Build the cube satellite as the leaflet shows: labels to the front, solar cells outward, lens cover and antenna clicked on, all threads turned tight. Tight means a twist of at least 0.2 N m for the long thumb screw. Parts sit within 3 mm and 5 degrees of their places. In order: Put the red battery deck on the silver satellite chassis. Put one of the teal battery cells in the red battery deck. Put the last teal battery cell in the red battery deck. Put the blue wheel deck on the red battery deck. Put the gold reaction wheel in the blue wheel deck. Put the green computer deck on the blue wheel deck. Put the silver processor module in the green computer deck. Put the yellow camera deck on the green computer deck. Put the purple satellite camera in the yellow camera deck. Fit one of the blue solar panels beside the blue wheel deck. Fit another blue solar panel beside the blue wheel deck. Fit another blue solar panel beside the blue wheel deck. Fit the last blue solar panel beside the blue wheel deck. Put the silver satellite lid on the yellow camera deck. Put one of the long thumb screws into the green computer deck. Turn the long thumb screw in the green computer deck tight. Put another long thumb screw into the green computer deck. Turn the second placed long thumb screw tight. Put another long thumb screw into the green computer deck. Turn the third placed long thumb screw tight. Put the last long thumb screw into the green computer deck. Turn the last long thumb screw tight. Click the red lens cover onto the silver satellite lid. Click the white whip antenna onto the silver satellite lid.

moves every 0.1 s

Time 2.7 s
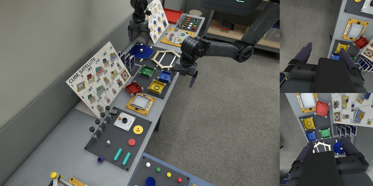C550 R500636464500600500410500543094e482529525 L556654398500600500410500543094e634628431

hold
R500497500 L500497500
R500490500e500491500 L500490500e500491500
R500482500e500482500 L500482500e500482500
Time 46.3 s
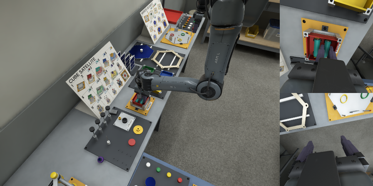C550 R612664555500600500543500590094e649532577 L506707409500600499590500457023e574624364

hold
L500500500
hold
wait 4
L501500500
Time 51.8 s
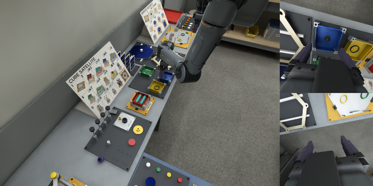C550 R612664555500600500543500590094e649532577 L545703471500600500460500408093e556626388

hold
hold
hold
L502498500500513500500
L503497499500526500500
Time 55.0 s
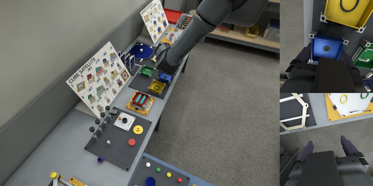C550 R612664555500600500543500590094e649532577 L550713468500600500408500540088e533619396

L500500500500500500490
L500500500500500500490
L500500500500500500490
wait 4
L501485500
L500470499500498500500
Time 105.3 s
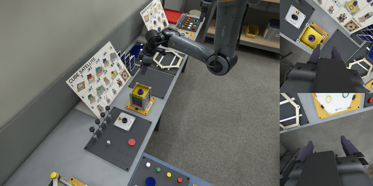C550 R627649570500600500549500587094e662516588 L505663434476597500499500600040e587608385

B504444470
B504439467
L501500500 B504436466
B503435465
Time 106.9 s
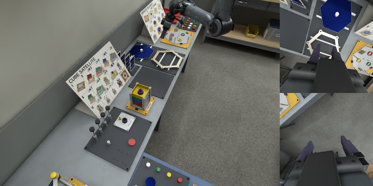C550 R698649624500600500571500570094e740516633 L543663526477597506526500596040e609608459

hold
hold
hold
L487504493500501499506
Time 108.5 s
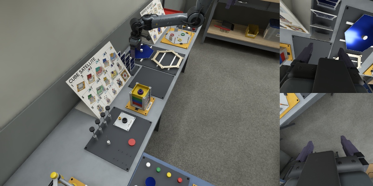C550 R698649625500600500571500570094e740516633 L492681496499600501541500591086e583609489

L475508484498502498500
L487505491499501499500
hold
hold
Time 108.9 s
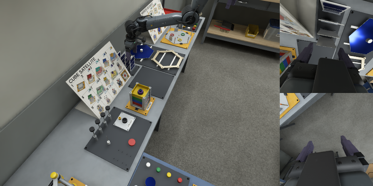C550 R698649625500600500571500570094e740516633 L487683493500600500542500591086e574607488

hold
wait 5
L500500499
hold
L499500499
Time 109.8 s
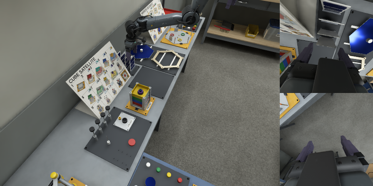C550 R698649625500600500571500570094e740516633 L487683493500600500542500591086e574607488

hold
hold
L500505500
L499509501500501500500
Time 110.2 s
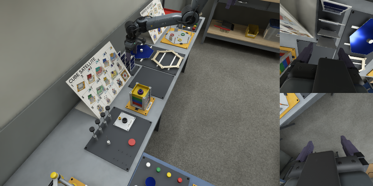C550 R698649625500600500571500570094e740516633 L487684492500600500542500591086e574607488

L499510501
L499509500
L500505500
hold
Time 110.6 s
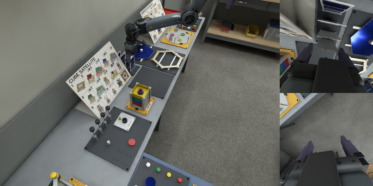C550 R698649625500600500571500570094e740516633 L487687493500600500543500590086e573607489

L500500501500500500460
L500500500500500500460
L500500500500500500460
hold
hold
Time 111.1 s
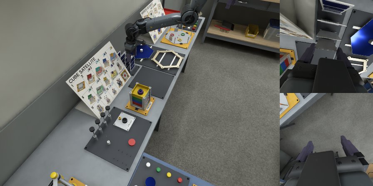C550 R698649625500600500571500570094e740516633 L487687493500600500543500590074e573607489

L500500500500500500460
L500500500500500500490
L500500500500500500490
L500500500500500500490
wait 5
L500485499500499500500
L500470496500496501500
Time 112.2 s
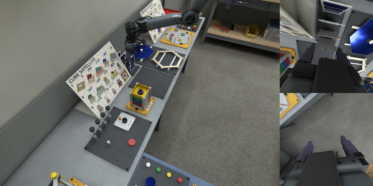C550 R698649625500600500571500570094e740516633 L487683492499600500542500591073e574607488

L500466484498483504500
L500469471496468507500
L501475464495461509500
L501481463496459510500
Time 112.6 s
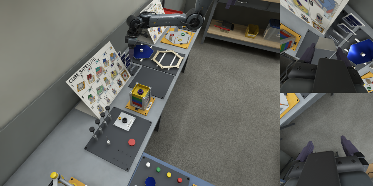C550 R698649625500600500571500570094e740516633 L487670480490599492494508600073e579609482

L501484462498458510500e504501490
L501484462500458509500
L502485462502457508500
L503487462504458506500
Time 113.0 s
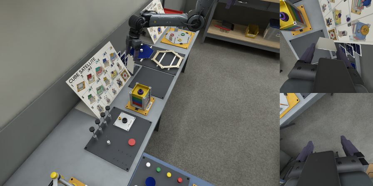C550 R698649625500600500571500570094e740516633 L488663463484598485433501575073e580609478

L503488463505458506500
L502488463505458506500
L503488463506458506500e489496491
L503488463506458506500e494497485
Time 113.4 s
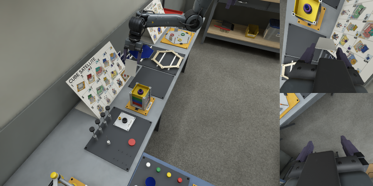C550 R698649625500600500571500570094e740516633 L489658446485598484402488518073e575608475

L503488463506458506500e496497481
L503488463506458505500e495496479
L504488465507458503500e491493474
L504489465509458500500e487490471
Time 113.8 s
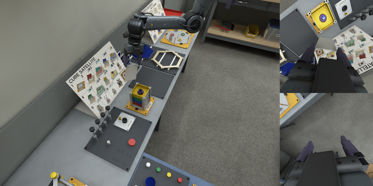C550 R698649625500600500571500570094e740516633 L490653430490598486413484453073e572605465

L505494466510459497500e484488474
L505499468510461495500e479486480
L504503474508467495500e479487488
L503504481505475496500e484491494
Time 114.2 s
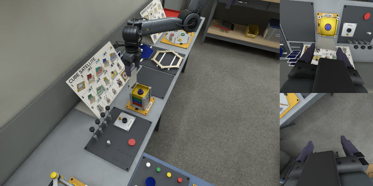C550 R698649624500600500571500570094e740516633 L492653417502600497450499413073e564599456

L502503490502486498500e492496498
hold
L500501500
hold
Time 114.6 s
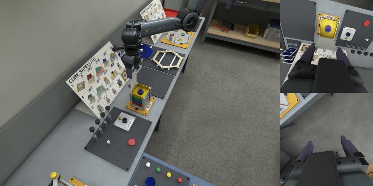C550 R698649625500600500571500570094e740516633 L492653416503600499457500410073e562598456

L500500500
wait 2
L500503500
L499505499
L499506500
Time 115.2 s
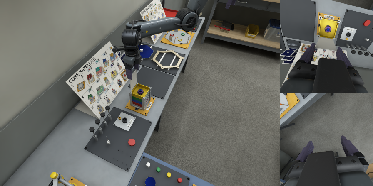C550 R698649625500600500571500570094e740516633 L492655415503600499457500410073e561598457

L500506500
L500507500
L500507500
hold
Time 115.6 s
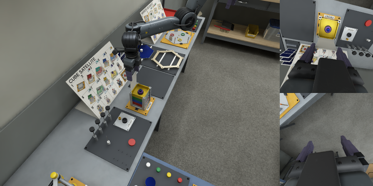C550 R698649625500600500571500570094e740516633 L492658416503600499457500410073e560598459

L500501500
hold
hold
L500515499
L500531499
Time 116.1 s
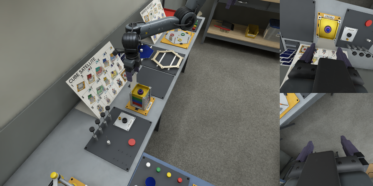C550 R698649625500600500571500570094e740516633 L492661415503600499457500410073e558598461

L500538500
L500539500499500500500
L500533500
L500525500
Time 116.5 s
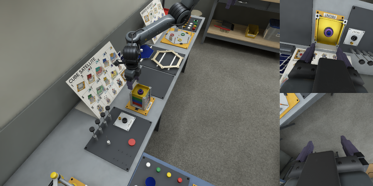C550 R698649625500600500571500570094e740516633 L492677415504600499457501410073e552596467

L500519500
L500514500
L500507500
hold
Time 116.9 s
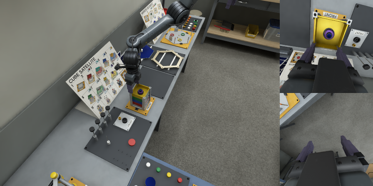C550 R698649625500600500571500570094e740516633 L492683415503600499457500410073e551595467

hold
L500500500500500500513
hold
hold
hold
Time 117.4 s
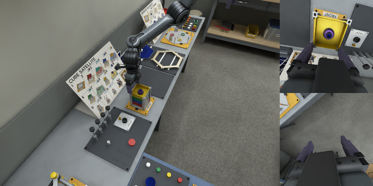C550 R698649625500600500571500570094e740516633 L492683415503600499457500410086e551595467

hold
hold
hold
hold
L498489507500509500500
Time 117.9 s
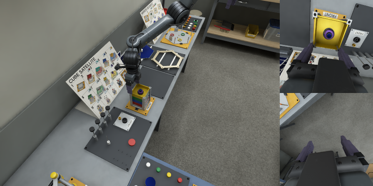C550 R698649625500600500571500570094e740516633 L492682416503600498456500410086e551595467

L497479517500520500500
L495485531501532500500
L493495539501542500500
L492499542501546500500
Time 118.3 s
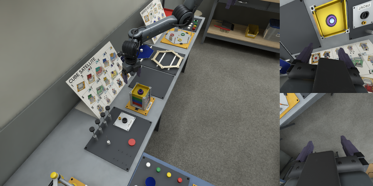C550 R698649625500600500571500570094e740516633 L489677430502600498416500446086e559601473

L493500542501546500500
L493499542501546500500
L492499543501547500500
L492499542501547500500
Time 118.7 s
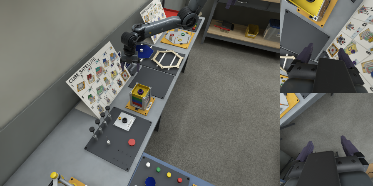C550 R698649625500600500571500570094e740516633 L486676449500600498401501516086e568605477

L492499542501546500500
L492499542501545500500
L492499542501545500500
L493499541501546500500
